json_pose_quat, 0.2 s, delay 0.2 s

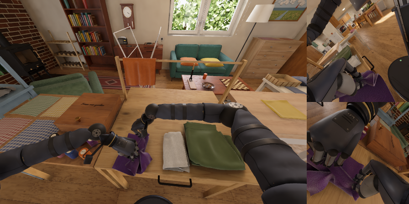R 458 72 883, -4 -17 -98, 21 96 -18, 3, tips 16 32 124, 21 50 125, 5 49 126, -13 47 122, -27 49 109. L 334 103 885, -5 -22 -97, 21 95 -23, 1, tips 15 -32 124, 22 -48 125, 6 -48 126, -12 -48 122, -28 -49 109. Base. Head 0 41. Camera 134 0 1437, 75 0 -66, 0 -100 0
{"right": {"position": [0.458, 0.072, 0.883], "rotation": [0.011, -0.109, -0.990, 0.089], "gripper": 0.003, "thumb": [0.016, 0.032, 0.124], "index": [0.021, 0.050, 0.125], "middle": [0.005, 0.049, 0.126], "ring": [-0.013, 0.047, 0.122], "little": [-0.027, 0.049, 0.109]}, "left": {"position": [0.334, 0.103, 0.885], "rotation": [0.012, -0.109, -0.987, 0.114], "gripper": 0.001, "thumb": [0.015, -0.032, 0.124], "index": [0.022, -0.048, 0.125], "middle": [0.006, -0.048, 0.126], "ring": [-0.012, -0.048, 0.122], "little": [-0.028, -0.049, 0.109]}, "base": [0.000, 0.000, 0.000], "head": [0.000, 0.722]}

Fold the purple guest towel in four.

{"right": {"position": [0.466, 0.110, 0.866], "rotation": [0.013, -0.121, -0.984, 0.132], "gripper": 0.000, "thumb": [0.019, 0.069, 0.107], "index": [0.019, 0.028, 0.114], "middle": [0.005, 0.037, 0.119]}, "left": {"position": [0.343, 0.145, 0.866], "rotation": [0.018, -0.120, -0.980, 0.157], "gripper": 0.000, "thumb": [0.019, -0.070, 0.106], "index": [0.018, -0.029, 0.115], "middle": [0.005, -0.037, 0.120], "ring": [-0.012, -0.047, 0.121], "little": [-0.028, -0.050, 0.109]}}
